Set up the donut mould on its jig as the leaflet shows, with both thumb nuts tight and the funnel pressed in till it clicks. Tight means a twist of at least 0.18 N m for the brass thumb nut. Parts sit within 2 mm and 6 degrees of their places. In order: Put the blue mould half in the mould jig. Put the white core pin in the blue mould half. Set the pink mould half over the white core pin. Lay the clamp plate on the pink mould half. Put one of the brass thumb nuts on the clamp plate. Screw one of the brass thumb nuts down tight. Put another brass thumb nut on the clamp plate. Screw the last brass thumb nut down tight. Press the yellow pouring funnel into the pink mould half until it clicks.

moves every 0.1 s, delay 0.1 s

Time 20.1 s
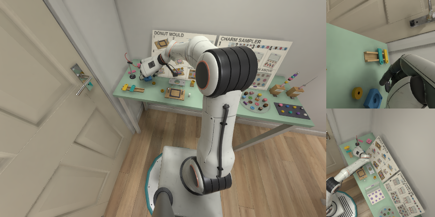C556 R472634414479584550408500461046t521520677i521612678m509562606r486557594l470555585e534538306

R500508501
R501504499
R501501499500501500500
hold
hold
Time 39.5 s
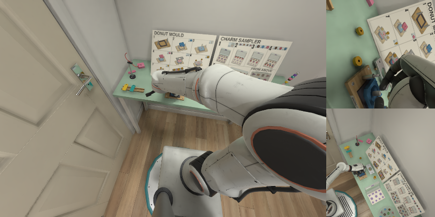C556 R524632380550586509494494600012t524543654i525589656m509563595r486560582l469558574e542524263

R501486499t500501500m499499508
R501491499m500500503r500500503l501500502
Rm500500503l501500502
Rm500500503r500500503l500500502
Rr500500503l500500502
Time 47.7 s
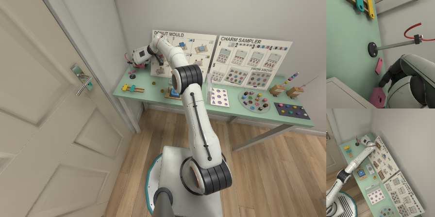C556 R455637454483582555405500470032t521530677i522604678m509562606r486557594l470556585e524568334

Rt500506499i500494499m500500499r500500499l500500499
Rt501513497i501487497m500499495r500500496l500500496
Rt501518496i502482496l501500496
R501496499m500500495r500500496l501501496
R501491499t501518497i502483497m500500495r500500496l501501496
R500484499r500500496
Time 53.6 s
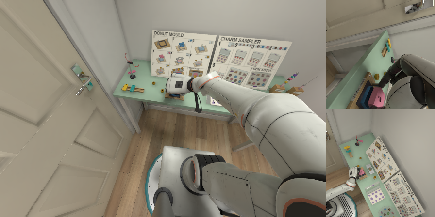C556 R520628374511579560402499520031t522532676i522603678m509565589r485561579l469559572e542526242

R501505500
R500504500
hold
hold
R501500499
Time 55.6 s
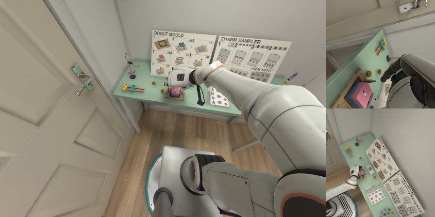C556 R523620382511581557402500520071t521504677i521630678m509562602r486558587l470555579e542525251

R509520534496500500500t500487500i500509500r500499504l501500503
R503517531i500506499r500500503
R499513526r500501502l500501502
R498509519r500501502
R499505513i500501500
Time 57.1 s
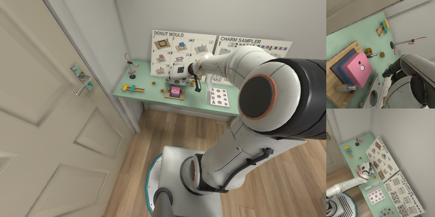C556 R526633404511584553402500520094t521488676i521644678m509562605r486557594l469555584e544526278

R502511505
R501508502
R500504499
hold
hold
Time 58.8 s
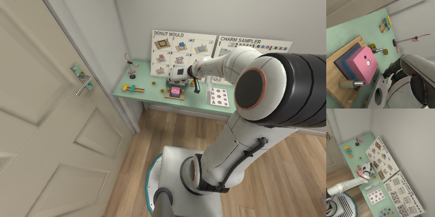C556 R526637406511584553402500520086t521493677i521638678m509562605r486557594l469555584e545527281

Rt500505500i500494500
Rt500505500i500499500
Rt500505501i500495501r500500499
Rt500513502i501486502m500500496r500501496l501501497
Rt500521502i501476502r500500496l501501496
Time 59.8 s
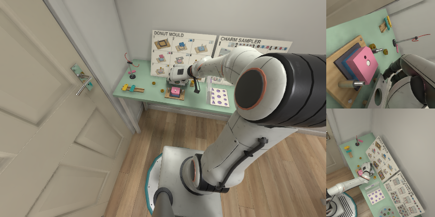C556 R526637406511584553402500520078t522498677i522633678m509562597r486557586l470557578e545527281

R500495499m500500496r500501496l500501497
R501492499m500500496r500501496l500501497
R501487495m500501496l500501497
R502483487m500501497r499502498
R502479478
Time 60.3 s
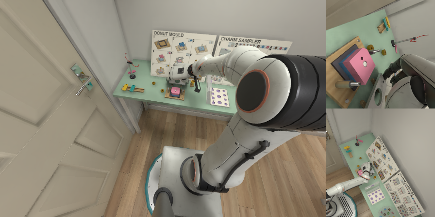C556 R526633404511584553402500520079t522498677i522633678m509563591r486559581l469559573e544526276

R500475472
R496473467
R491474462
R488481462
R488492467
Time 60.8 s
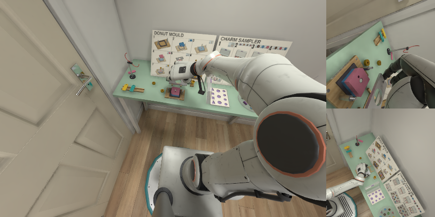C556 R524619387511583554402500520079t522498677i522633678m509563590r486560580l469559572e542524252

R490502477
R495508488
R499509496
hold
hold
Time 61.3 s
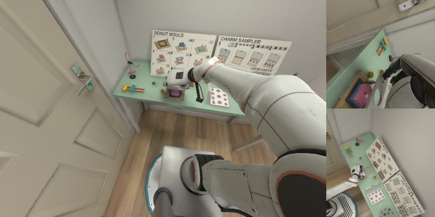C556 R521622379511584553402500520079t522498677i522633678m509563590r486560580l469559572e542525247

hold
R501501500500499501500
R501504501
R501504501
R501502500
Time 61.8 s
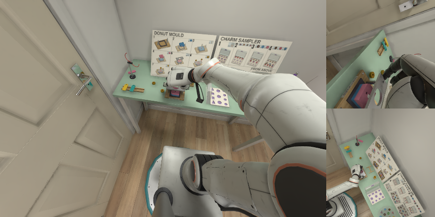C556 R521623379510584553402499519079t522498677i522633678m509563590r486560580l469559572e542525249

R501502499
R500503499
R500504500
R500504500
R501506499
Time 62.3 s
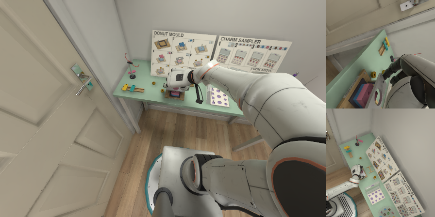C556 R521625379510584553402499520079t522498677i522633678m509563590r486560580l469559572e542525250

R501506499
R500505500
R500504500
hold
hold
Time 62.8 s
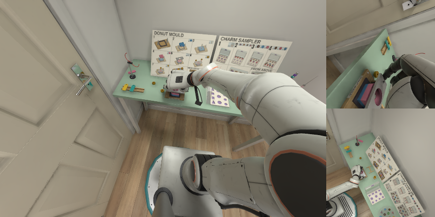C556 R521628379510584553402499520079t522498677i522633678m509563590r486560580l469559572e542525251

hold
Rt500512501i500488501
Rt500499500i500499500
R501498500i500501500
R501497500t500499500i500501500
Rt500499500i500502500
R500497499t500498500i500502500
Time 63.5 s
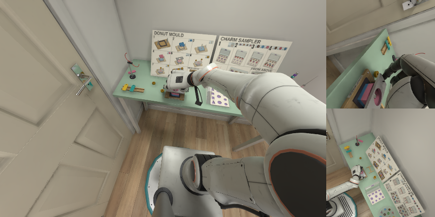C556 R521627379510584553402499520083t522495677i522635678m509563590r486560580l469559572e542525251

R500494499t500494500i500506500m500499506r500499502l501498504
R500490499i500506500m500499508r500498509l500498504
R500484500i500504500m500500509r500498508l501497508
R501481500m500500508r500499504
R501484500m500500507r500500503l500500504
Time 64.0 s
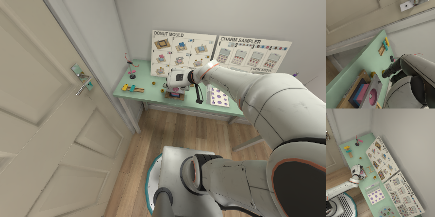C556 R521622379510584553402499519093t522489677i521643678m509562599r486558588l469556579e542525248

R500489500r500500503l500500503
R500495500m500500502r500500503
Rr500500503l501500502
R501499499l501500502
Rm500500501r500499502
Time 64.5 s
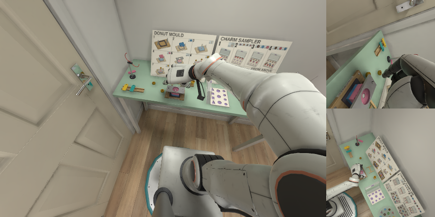C556 R521618379510584553402499519092t522489677i521643678m509562605r486558592l469556584e542525246

Ri500501500
Ri502501500m500500506
Rt500498500i506503500m499502529
Rt500496499i509505499m498531558
Rt500496499i509505499m499576561
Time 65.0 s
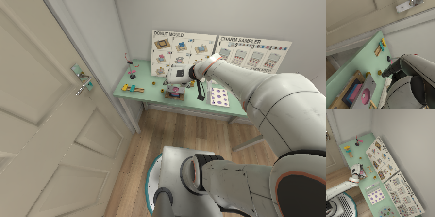C556 R521618379510584553402499519098t522487676i528644678m507568642r486557594l470556585e542525246

Rm502572536
Rm502550509
Rm501521500
hold
Rm500503500
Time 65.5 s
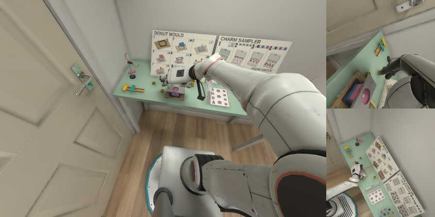C556 R521618379510584553402499519136t522484675i533648677m509649678r486557594l470556585e542525246

R500499500t500507502i500497501m500497500
R500495501t500513502i500492501m500491500
R499490501t499515501i500488501m500489500
R496489503498501501500t499510500i501490500m500489500
R493491506496502501500t500508499i501490499m500488500
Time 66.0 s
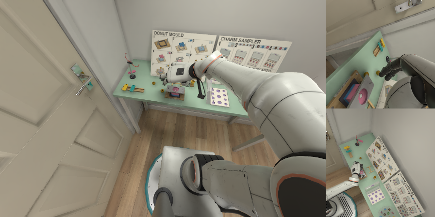C556 R520615380510585552402499520115t521501677i533635679m509637678r486557594l470556585e542525246

R491495509495501501500t500510500i500490500m500488500
R489498509494501502500t500511500i500489500m500488500
R489500509494502502500t500511500i500488500m500488500
R489501509495502502500t500509500i500489500m500488500
R490501509495502502500t500509500i500489500m500488500
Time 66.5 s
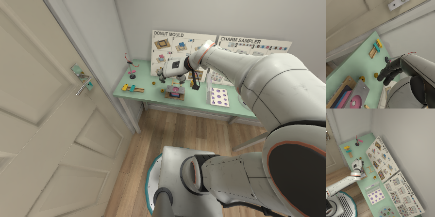C556 R514614384509590542403499523080t521516677i534617678m509617678r486557594l470556585e543524255

R490501510495501502500t500509500i500488500m500488500
R489500509495501502500t500509500i500488500m500488500
R489501509495502502500t500509500i500487500m500488500
R489501509495502502500t500510500i500494500m500494500
R490501509495501502500t500510500i500494500m500495500
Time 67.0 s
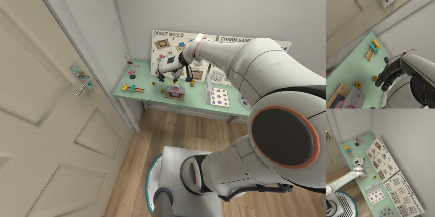C556 R508615389508595532404499527047t521531677i534598678m509598678r486557594l470556585e542524266

R490500509495502502500t500504499i500496499m500496499r500500499l500500499
R490501509495502502500t500501500i500498500m500498500r500501500l501500500
R489501509495501502500t500503499i500498499m500498499
R489501509495501502500t501511498i499495499m500496499r500501497l500500497
R490501509495502502500t500501500i500499500m500499500r500499500l500499500
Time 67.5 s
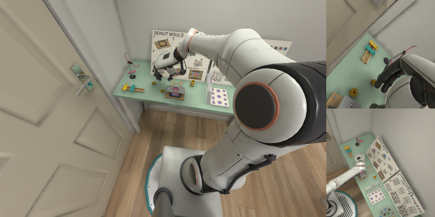C556 R501616394505598521404499529033t522540676i533593677m508594677r486558593l470556584e541526276

R490501509495502502500i500502501m500502501r500499501l500500501
R489501509495502502500r500500502
R489502509495502502500
R490504508495501502500
R489505509495501502500
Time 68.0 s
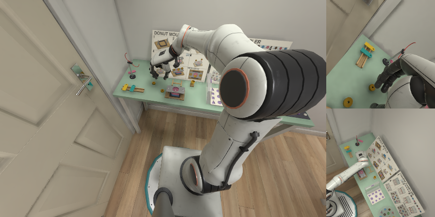C556 R495618399503599510405500533037t521537677i533595678m509596678r486557594l470556585e540528287

R485509511495502502500
R482514513495502502500
R481519512495502502500
R483521509497502502500
R487518505499501501500
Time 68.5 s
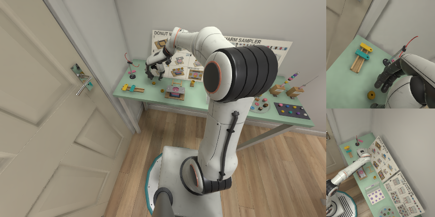C556 R486627404501600499407501536037t521537677i533595678m509596678r486557594l470556585e536534300

R493512502
R497505500
hold
hold
hold
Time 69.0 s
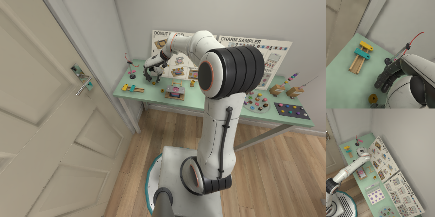C556 R483631405500600500407500536037t521537677i533595678m509596678r486557594l470556585e535535302

R502503500
R502507500
R501510499
R501510499
R501509499
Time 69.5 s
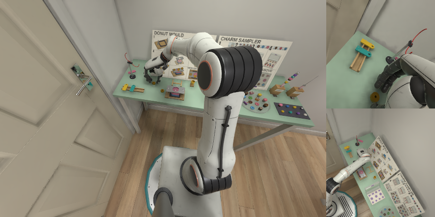C556 R483635406500600499407500536037t521537677i533595678m509596678r486557594l470556585e535536303

R501506499501500501500
R501503498
hold
hold
R500500499t500503500i500497500m500497500
Rt500505500i500495500m500495500
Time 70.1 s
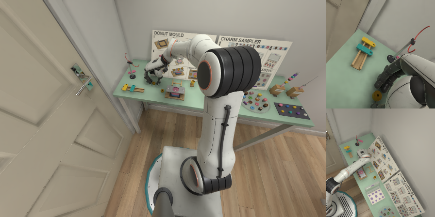C556 R483637406499600500407499536036t521537677i533595678m509595678r486557594l470556585e535536303

Ri500494500m500495500
R501500499500500500500t500505500i500494500m500495500
Rt500505500i500494500m500495500
Rt500505500i500494500m500495500
Rt500505500i500494500m500495500
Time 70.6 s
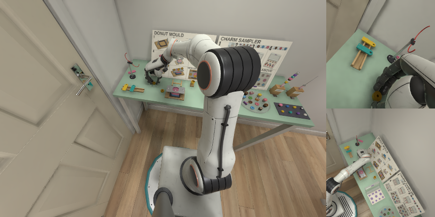C556 R484637406500600500407500536022t521543677i534585679m508586678r486557594l470556585e535536303

Rt500501500i500499500m500495500
Rm500495499
Ri500500499m500498499
Rt501509498i499493498m500498499r500500499l500500499
Rt501516496i499490498m500495498r500500496l501500496
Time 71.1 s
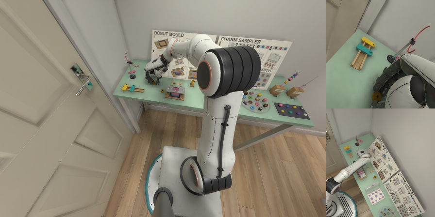C556 R484637406500600500407500536019t521543677i534584678m508582678r486557594l470556585e535536303

Rt502521494i498489497m500492497r500500496
R500495499r500500496l501501496
R502490498i498490496r500500496l501501496
R506483496i498489496m500493496r500500496
R512478494500499500500r500501496l500501497
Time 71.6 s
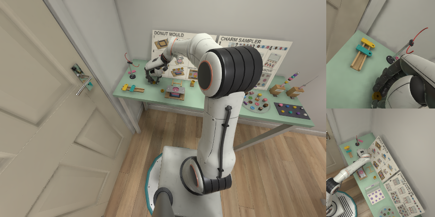C556 R485633405500600500407500536015t521545677i534583678m509581678r486557587l470557578e536535301

R519474491500497500500r500501496l500501497
R526472488500495500500
R532475483499492500500m499493497r499501496l500501497
R536480480499490500500
R540485477499487499500
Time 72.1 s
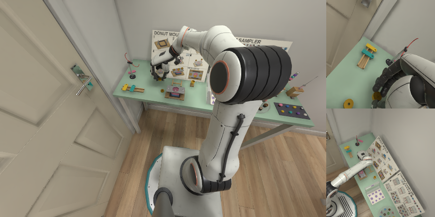C556 R499620398499600501403499525015t521546677i534583678m508581677r486558581l469559574e541531294

R543489475499485499500r500502498l500501499
R543492475498484499500
R544492475498484499500
R544492475498484499500
R542493475497485499500
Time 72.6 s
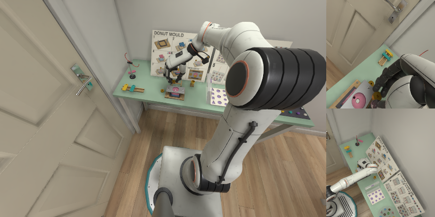C556 R522615385499600503400499496015t521546677i534583678m508581677r486560580l469560573e546529289

R534500480497487499500
R526508485497490498500
R515512491497494498500
R506511496498498499500
R501507498
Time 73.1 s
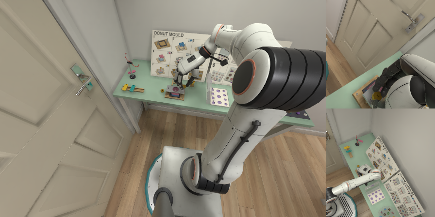C556 R534619378499600501402499481015t521546677i534583678m508581677r486560580l469560573e548530290

R500502499
hold
hold
R499501499498500500500
R497502500497500501500
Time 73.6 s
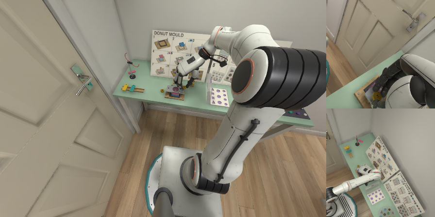C556 R533620378500600499402499482015t521546677i534583678m508581677r486560580l469560573e548530291

R498502500
hold
R501500499
R500501499
R500502499
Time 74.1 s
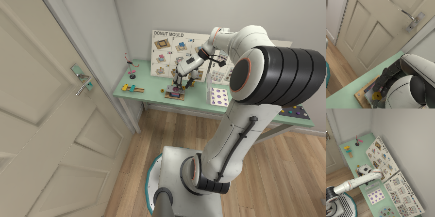C556 R533621378499600497402498482015t521546677i534583678m508581677r486560580l469560573e549531293

R500503499
R501503499
R501502499500501500500
R500501499500508500500
R500500499500517500500
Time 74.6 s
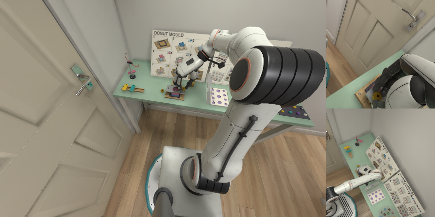C556 R533623378499600497401498486015t521546677i534583678m508581677r486560580l469560573e549530292

R501499498501524500500
R501499498501530500500t504519495i497488496m500494498r499501499
R501499499501533500500
R501499499502532500500
R501499498502526500500
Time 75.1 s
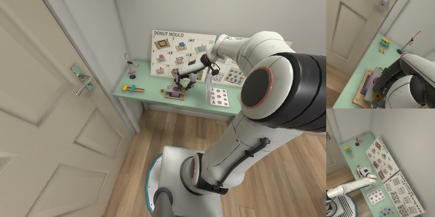C556 R533623378498600497408499539015t521546677i534583678m508581678r485560579l469560572e546526276

R501499498502518500500
R500499499501509500500
R500499499501503500500
hold
hold
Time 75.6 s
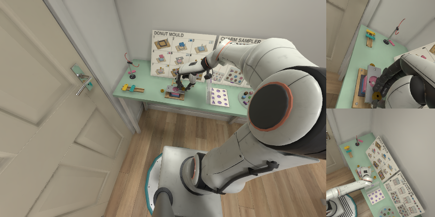C556 R533623378497600499416498555015t521546677i534583679m508582678r485560579l469560572e545525270

Rt502510497i499494498m500497498
Rt500499500i500499500m500499500
Ri500501500m500501500
Rt500499500i500502500m500502500
Rt500499500i500502500m500502500
Rt500498500i500503500m500503500
Rt500494500i499508500m500510500r500500504l501497503
Rt501496500i499506500m500508500r500498505l500498504
Rt501499499i500504499r500497510l501497508
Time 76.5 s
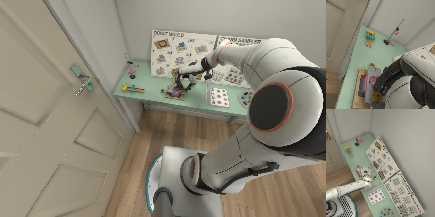C556 R533623378497600499416498555030t521539677i534591679m509590678r485560582l469558574e545525270

Rt500502500i500500499l501499505
R498500500501500499500t500502500r500500505
R494501502501500497500r500500503l501500502
R489501501501500497500r500500503l501499503
R484500496r500500503l500500502
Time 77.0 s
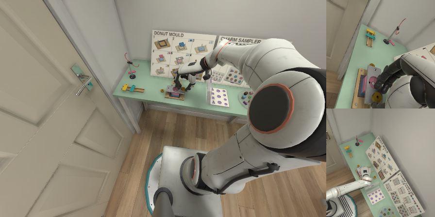C556 R531623379500600500416500554033t521538677i534592678m509592678r486557591l470556582e544525269

R480500496t501505499r500500502l500500502
R478500504t502510498
R483500513t500513498
R492499520t497514497l501500501
R504500520t494509498
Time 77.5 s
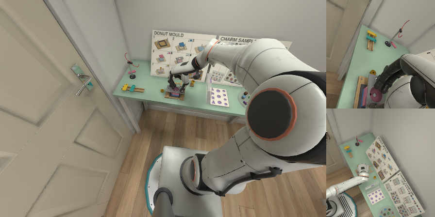C556 R522623381501600499416501555030t527541677i534592678m509593678r486557594l469556584e544525272

R514499515t495503499
R520499505t499497501
R520499494t500495501
R516500485t501494502
R508500479t502492502
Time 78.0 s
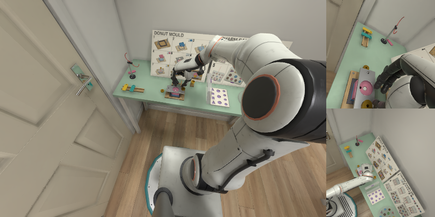C556 R530623384500600500416500554024t518547675i534592678m509593678r486557594l470555585e545525273

R496500479t506492502
R485500483t508496501
R480500493t508501500
R478500504t506507499
R482499513t503510498
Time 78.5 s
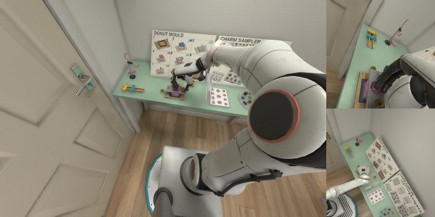C556 R526623378500600500416500555041t524531678i534592678m509593678r486557594l470555585e544524268

R492499519t498512498
R503499519t495509498
R514499516t492506499
R520499506t492501500
R521500495t494498501
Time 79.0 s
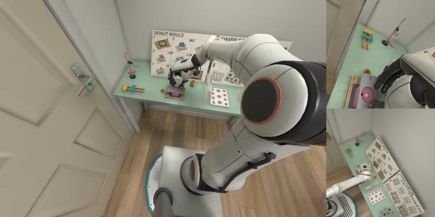C556 R526623386500600500416500555024t524547675i534592678m509593678r486557594l470555585e545526275

R516500486t496495501
R508500479t499491502
R497500479t503490502
R486500483t508493502
R479500492t510499501
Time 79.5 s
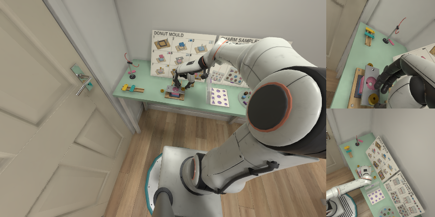C556 R530623379500600501416500554035t513536677i534592678m509593678r486557594l470555585e544525268

R477500503t510506500
R482499513t506512499
R491499520t500515498
R502499520t495511498
R514499515
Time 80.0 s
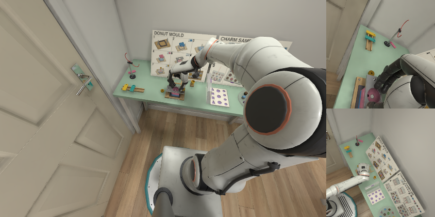C556 R523623383501600500416501555029t529542677i534592678m509593678r486557594l470555585e544525274

R519500505t494502499
R520500494t496497500
R516499486t497493501
R508499479t500489503
R496500479t503489503
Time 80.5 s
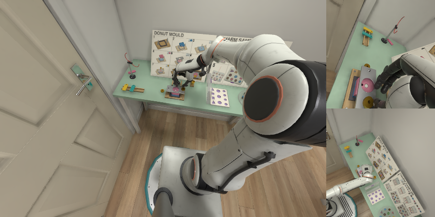C556 R531623383500600501416500554024t516547675i534592678m509593678r486557594l470555585e545525271

R486501482t507492502
R479501492t509499501
R477500504t509505500
R482499513t505510499
R491499520t500514498
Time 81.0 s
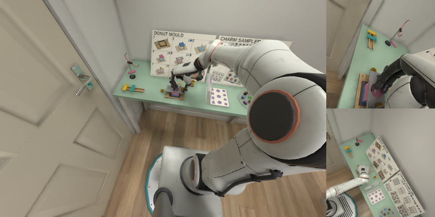C556 R524623379501600500416501555042t527530679i534592678m509593678r486557594l470555585e544525270

R502499520t495512498
R513499516t492509498
R519499505t493502499
R520500494t494499500
R517499485t495494501
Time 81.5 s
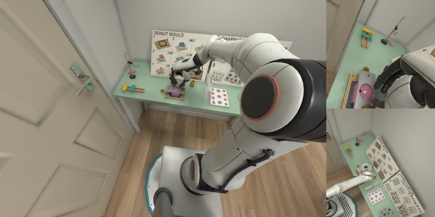C556 R528623385500600500416500555021t522550674i534592678m509593678r486557594l470555585e545525275

R509499479t498490502
R502500479t502489502
R500501484t507491502
R502501491t508496502
R505500497t505499501
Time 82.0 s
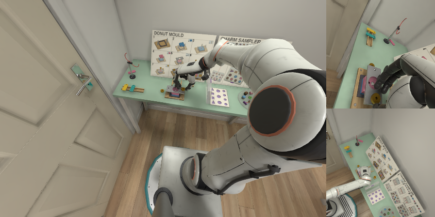C556 R532623378500600501416500554033t520539676i534592678m509593678r486557594l470555585e544524268

R505500499t501502500
hold
Rt499503499
hold
Rt500501500
R502499503
